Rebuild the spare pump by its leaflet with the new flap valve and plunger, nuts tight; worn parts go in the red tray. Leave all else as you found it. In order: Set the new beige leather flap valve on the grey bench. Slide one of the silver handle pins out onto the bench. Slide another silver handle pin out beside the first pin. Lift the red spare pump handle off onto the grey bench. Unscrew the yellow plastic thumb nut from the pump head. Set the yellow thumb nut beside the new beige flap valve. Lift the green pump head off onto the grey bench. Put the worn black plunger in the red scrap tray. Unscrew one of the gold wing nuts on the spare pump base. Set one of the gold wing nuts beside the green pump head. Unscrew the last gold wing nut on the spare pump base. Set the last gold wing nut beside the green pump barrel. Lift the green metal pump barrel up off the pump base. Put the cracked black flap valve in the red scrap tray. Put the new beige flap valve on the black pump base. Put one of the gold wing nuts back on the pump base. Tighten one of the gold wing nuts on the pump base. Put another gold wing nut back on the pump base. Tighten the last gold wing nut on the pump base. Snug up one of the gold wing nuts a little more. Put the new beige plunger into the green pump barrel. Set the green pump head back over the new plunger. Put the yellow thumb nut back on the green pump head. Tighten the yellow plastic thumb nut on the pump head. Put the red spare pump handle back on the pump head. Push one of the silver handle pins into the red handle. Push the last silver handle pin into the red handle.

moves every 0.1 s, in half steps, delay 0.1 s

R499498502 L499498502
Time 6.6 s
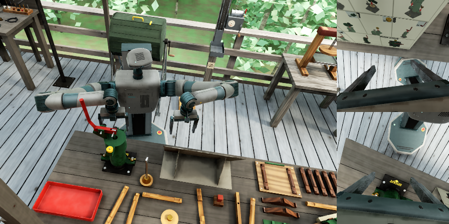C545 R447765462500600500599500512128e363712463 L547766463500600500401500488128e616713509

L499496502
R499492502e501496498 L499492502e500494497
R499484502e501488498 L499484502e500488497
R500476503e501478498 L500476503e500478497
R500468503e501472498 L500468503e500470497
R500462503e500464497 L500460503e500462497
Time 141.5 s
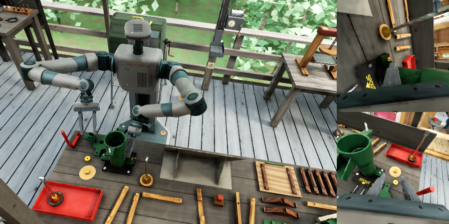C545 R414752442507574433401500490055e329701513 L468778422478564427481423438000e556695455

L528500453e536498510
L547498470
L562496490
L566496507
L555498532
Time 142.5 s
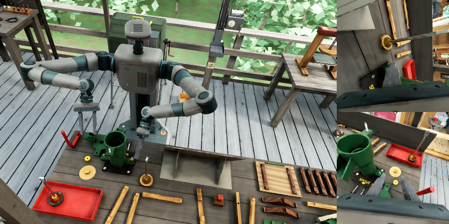C545 R414752442507574433401500490055e329701513 L480777423477564426482423439000e569696459

L439500516
L440498496
L457498470
L471498454
L488498444e500500500
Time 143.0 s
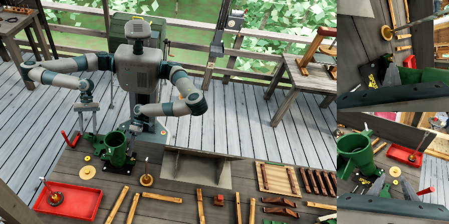C545 R414752442507574433401500490055e329701513 L469778425478564426481423439000e557696455

L499498443e509500502
L504498461
hold
hold
hold
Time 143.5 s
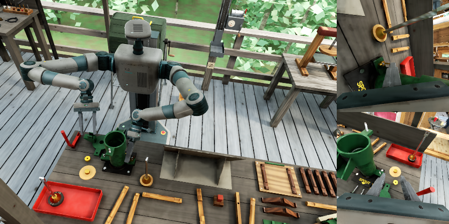C545 R414752442507574433401500490055e329701513 L467778415477564426482423439000e558696455

hold
L502480501
L503464503502498501534
L503460505506490511500
L506474508510478522500
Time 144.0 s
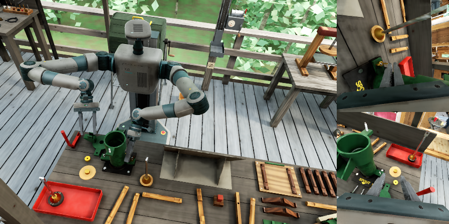C545 R414752442507574433401500490055e329701513 L468774415477564427482423438022e558694456

L509490511515468534500e518522500
L511498512519458545500e523538498
L512500513522450557500e533548499
L514502517526444562500
L514500517527440566500
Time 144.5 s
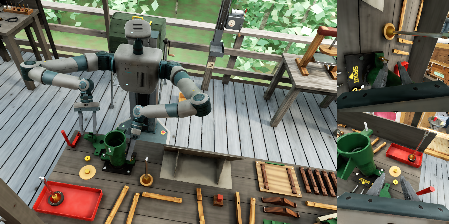C545 R414752442507574434401500490055e329701513 L469772417478567429524433430034e563698457

L516502519526438568500
L515502516527440566500e537562506
L512500516526444562500e529556506
L511498515522450554500e529548506
L509500514517458547500e523546507
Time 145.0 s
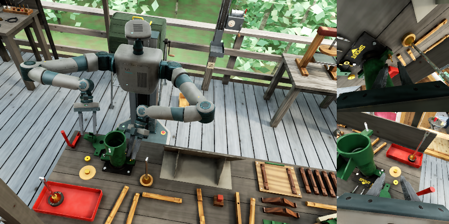C545 R414752442507574433401500490055e329701513 L472773421475569432578473444034e572711457

L508500509514468536500
L506498505509476526500
L503498505507484517500
L503500505505488512500
L502500504
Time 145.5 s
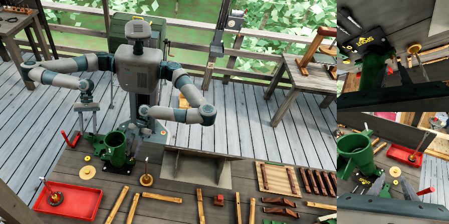C545 R414752442507574433401500490055e329701513 L473773422473570433592497461034e575719459

hold
hold
L500514494
L498530487
L499540486
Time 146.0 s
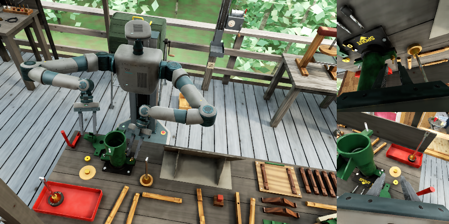C545 R414752442507574433401500490055e329701513 L474774422473570433593500463034e576720459

L499534492
L501520496
Le500504500
hold
L500498503499500502466
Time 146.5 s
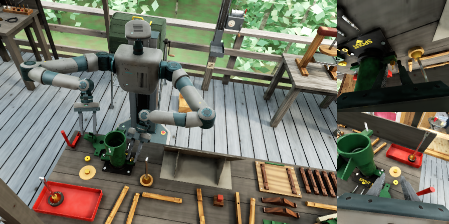C545 R414752442507574433401500490055e329701513 L473780420473570433593500463034e575725459

L500498503
hold
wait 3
L500494503
L500490503
L500486503
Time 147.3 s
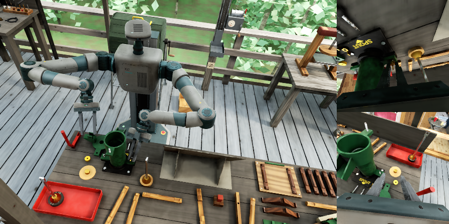C545 R414752442507574433401500490055e329701513 L473780420473569433593500463017e576724459

L500484503
L500486503
hold
hold
hold
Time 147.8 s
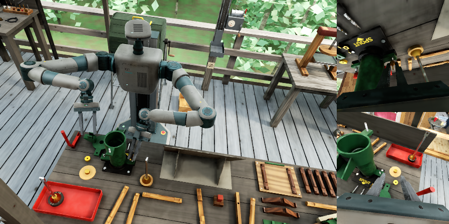C545 R414752442507574433401500490055e329701513 L473778420473569433593500463017e576723459

L502486513
L503478524
L505484546e498486499
L506502561
L502530568
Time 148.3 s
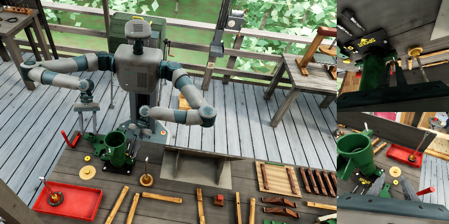C545 R414752442507574433401500490055e329701513 L474775425473569433593500463017e576722459

L493550566
L489562559
L485566553
L490562539e474550496
L493556526e484542500
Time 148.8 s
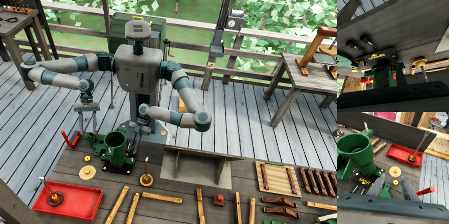C545 R414752442507574433401500490055e329701513 L472787438473569433593500463017e571730457

L498544511e493528502
L500534506
L500518503
hold
L500500503
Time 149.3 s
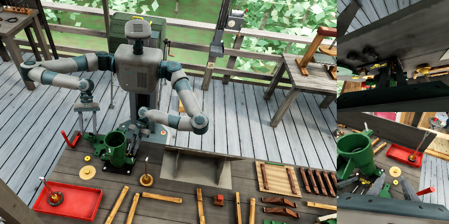C545 R414752442507574433401500490055e329701513 L471795440473569433593500463017e569737457

hold
hold
L502498501500500500517
hold
hold
hold
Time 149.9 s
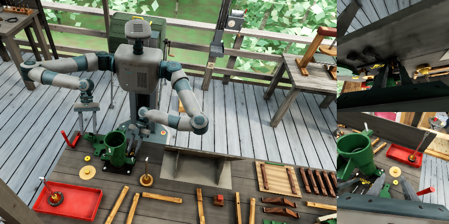C545 R414752442507574433401500490055e329701513 L471795440473569433593500463034e569737457

L503488508
L504470520
L504452530498504496500
L502440531498512487500
L500434527497524476500e484424488
L500428518495534464500e483396486
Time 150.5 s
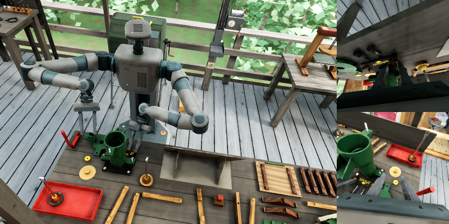C545 R414752442507574433401500490055e329701513 L472789443473569433592498460034e568733456

L499416513494546452540e488370492
L502400510495554445540e490350505
L505384510495562442540e503338521
L509374508494566439540e511338533
L510366506496568441540e519348545
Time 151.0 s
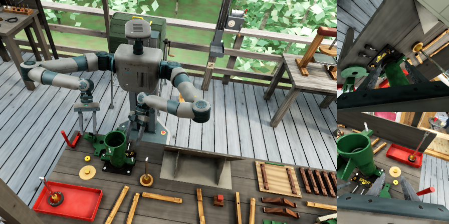C545 R414752442507574434401500490055e329701513 L472770446476576439567467433086e565705456

L513364503497568442514e522366551
L511364502498570445500e522386554
L513366498498572445500
L507372495499576446500
L505378491499578446500
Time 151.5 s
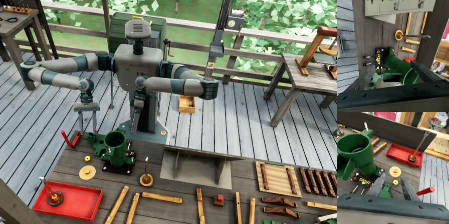C545 R414752442507574433401500490055e329701513 L474741446481583448506448415128e570676467

L499390489499578449500
L496402486501580450500
L489420482502580452500
L480438477502582454500e453482493
L470462474503584457500e442492484
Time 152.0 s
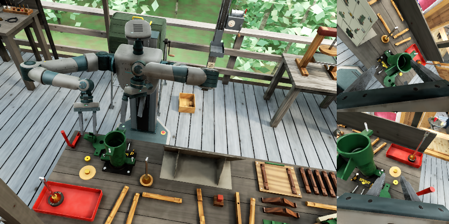C545 R414752442507574433401500490055e329701513 L474717443487590459439460432128e567666471

L460486470504584459500
L451514468504582461500
L444538464506578466500
L441552464506568471500
L445558468504558477500
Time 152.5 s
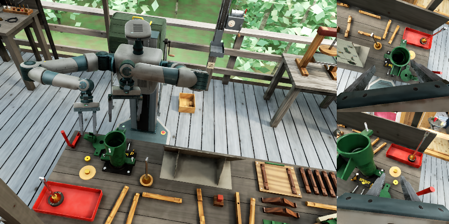C545 R414752442507574433401500490055e329701513 L464715436493595469402487482128e552667466

L456556478503544484500
L469552481501530490500
L483546486500518494500
L494538489500508497500
L498526493
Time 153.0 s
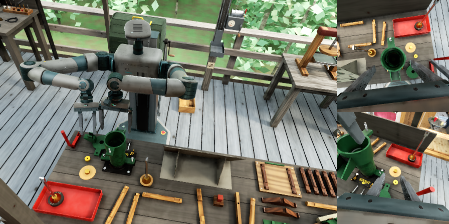C545 R414752442507574433401500490055e329701513 L455728431496597474401500514128e541675460

L501512498
hold
hold
L502498501
hold
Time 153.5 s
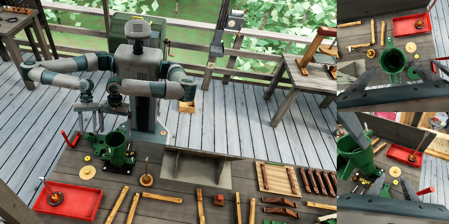C545 R414752442507574433401500490055e329701513 L455731430496597474401500516128e541677459

L500508497
L499524489
L499542480e495524490
L498556475e495530488
L498560477
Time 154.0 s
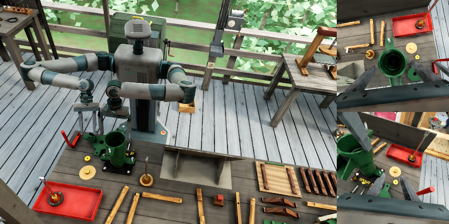C545 R414752442507574433401500490055e329701513 L454736427496597475401500515128e540679458

L498556487
L500550494
L502540501
L503526503
L503514503
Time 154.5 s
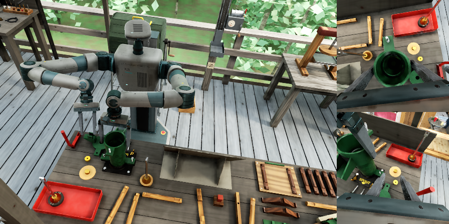C545 R414752442507574433401500490055e329701513 L453748424496597474401500515128e540685456

hold
hold
L502498501500500500460
L502496501500500500460
L502496501500500500460
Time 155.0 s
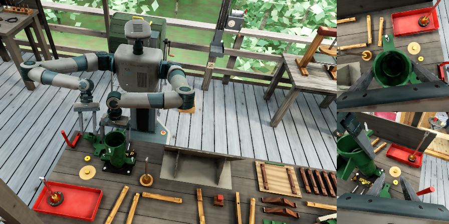C545 R414752442507574433401500490055e329701513 L454749424496597474401500515111e540686455

L500498503499500502490
L500498503500500500490
L500498503500500500490
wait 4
L500480503
L500460503
L500440503
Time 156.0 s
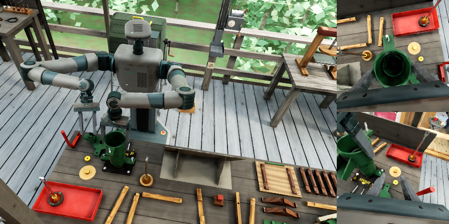C545 R414752442507574434401500490055e329701513 L454749424496597475401500515112e540686455

L505424504
L517412514
L536418523
L559430533
L577446543499500502500
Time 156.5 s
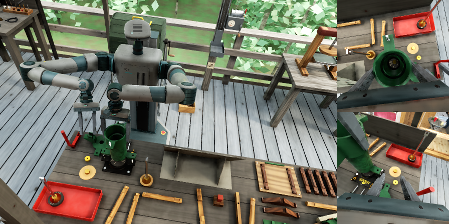C545 R414752442507574433401500490055e329701513 L457736426497597475401500515112e541680458

L589460550e585486521
L593470557e591490523
L594478560e591494526
L592482559e590498528
L592486559e589500532
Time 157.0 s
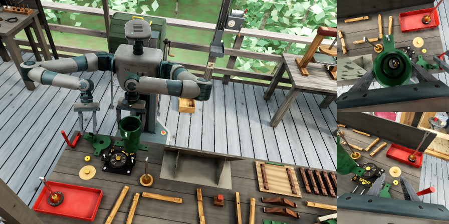C545 R414752442507574434401500489055e329701513 L475731437496597474401500516112e560677463

L592488559e587502534
L592488559e589504538
L592486559e587506541
L592486559e587510544
L589484556e584512547
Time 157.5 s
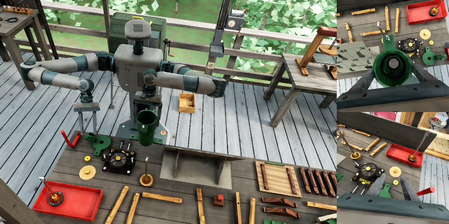C545 R414752442507574434401500489055e329701513 L495730449496597474401500516112e580678470

L580482551e577510546
L570482542e564508542
L551482533e546506532
L536484523e533506523
L517486514e516502512
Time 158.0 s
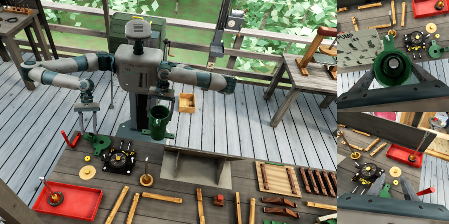C545 R414752442507574434401500490055e329701513 L511729458496597475401500516112e596680480

L506486508e506498505
Le500498500
hold
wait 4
L498486506
hold
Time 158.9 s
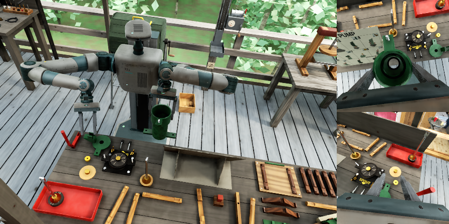C545 R414752442507574434401500490055e329701513 L513729459496597475401500515112e598681482

hold
hold
R521504497
R546512490e536498452
R581522483e567498420
R605528477e587502403
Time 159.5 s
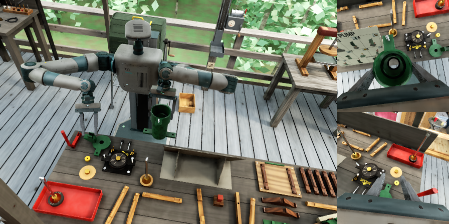C545 R417753441507574434401500490055e331701510 L512729459496597475401500515112e598681482

R620532475e606510393
R623536471e613516397
R620546469e613526407
R607554466e605538422
R581558467e582546442
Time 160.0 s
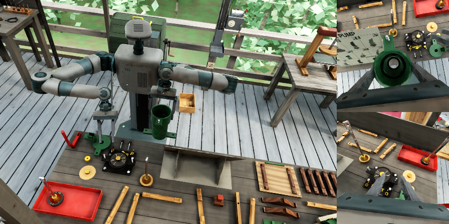C545 R442761435507575434401500490055e353702489 L513729459496597475401500515112e598681482

R553554472e554544462
R528542480
R512530486
R502518494
hold
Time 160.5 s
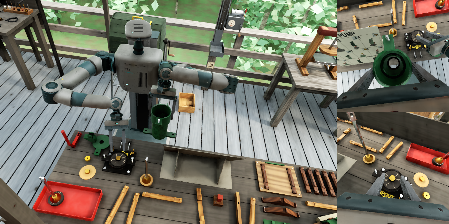C545 R454772428507575434401500490055e366710480 L513729459496597475401500515112e598681482

hold
hold
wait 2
R496496505
R493494505
hold
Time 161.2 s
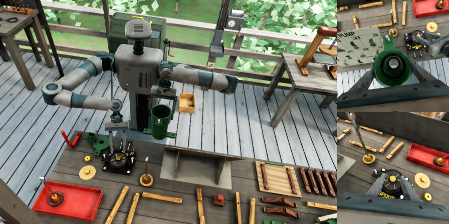C545 R454773428507574434401500490055e366711480 L513729459496597475401500515112e598681482

R496496505
hold
hold
R499514492
R500530482
R500544476
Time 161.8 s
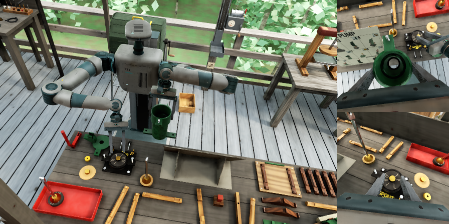C545 R454773428507574433401500490055e366712480 L513729459496597475401500515112e598681482

R500546479e504530495
R499540486
R500530494
R497516500
hold
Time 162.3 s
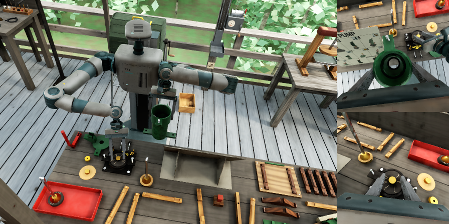C545 R454783423507575434401500490055e367718479 L513729459496597475401500515112e598681482

R497500503
R499498504500500500460
R499498504500500500460
R500498503500500500460
R499496502500500500473
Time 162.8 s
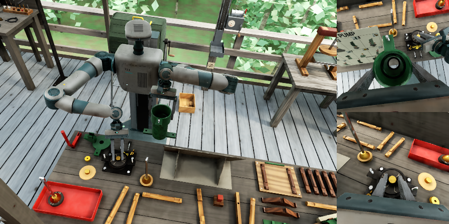C545 R454784423507574434401500490027e367719479 L513729459496597475401500515112e598681482

hold
hold
R499478504
R499458504
R499440504
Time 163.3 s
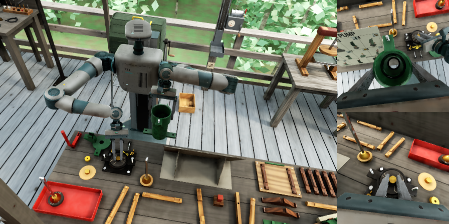C545 R454784423507575434401500490026e367718479 L513729459496597475401500515112e598681482

R496434502 L498486506
R488434490498502499500e491458508
R478436473498504499500
R461442447500508500500
R446448424500512500500
